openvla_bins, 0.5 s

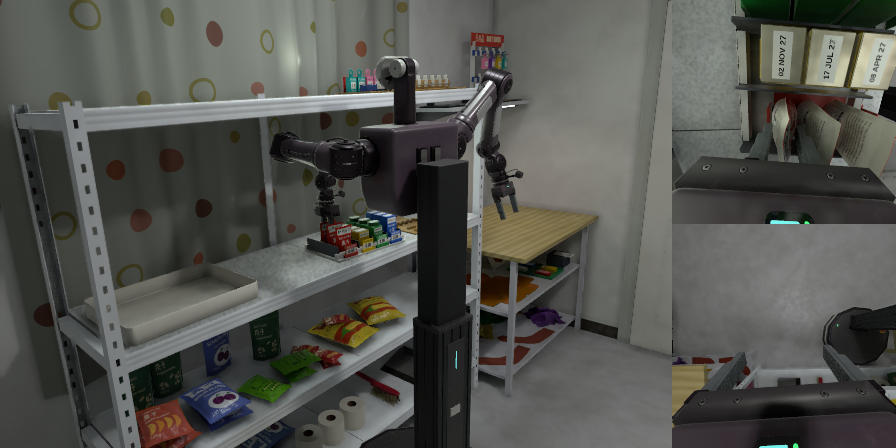R 703 -45 2028, 29 95 7, -67 25 -70, 110. L -32 33 2035, 5 97 25, 63 17 -76, 32. Base. Camera 633, -5 -97 -26

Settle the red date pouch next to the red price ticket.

128 128 128 128 128 128 255 126 104 121 140 131 114 75 128 128 128
